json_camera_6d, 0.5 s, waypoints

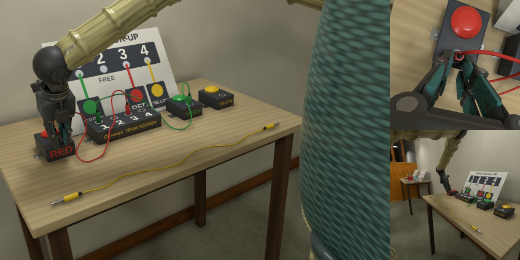R -367 16 993, -20 70 68, 80 -29 53, 17. Camera 513, -1 -90 -43
{"arm": {"position": [-0.367, 0.016, 0.993], "rotation": [-0.565, -0.654, 0.503, 0.800, -0.285, 0.527], "gripper": 0.017}}

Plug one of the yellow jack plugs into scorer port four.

{"arm": {"position": [-0.363, 0.011, 0.983], "rotation": [-0.565, -0.653, 0.504, 0.801, -0.289, 0.524], "gripper": 0.036}}
